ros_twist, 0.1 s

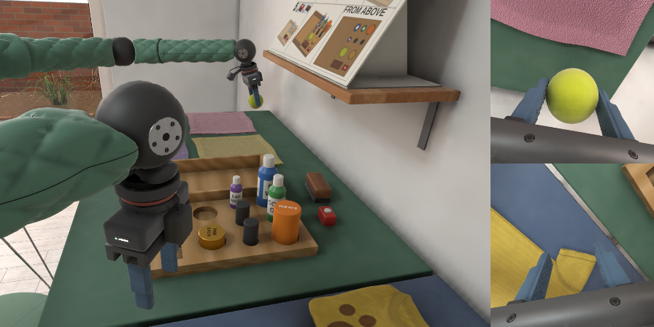R 574 -554 131, 0 0 -100, 50 86 0, 54. L 997 442 73, 27 0 -96, 0 100 0, 59. Base. Camera 587 -893 460, 24 86 -44, 97 -25 4

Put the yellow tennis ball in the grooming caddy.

right_twist: {linear: {x: 0.000, y: 0.000, z: 0.000}, angular: {x: 0.00, y: 0.00, z: 0.00}}
right_gripper: {position: 0.054}
left_twist: {linear: {x: -0.124, y: -0.158, z: 0.032}, angular: {x: 0.00, y: 0.00, z: 0.00}}
left_gripper: {position: 0.055}
cmd_vel: {linear: {x: 0.000, y: 0.000}, angular: {z: 0.00}}
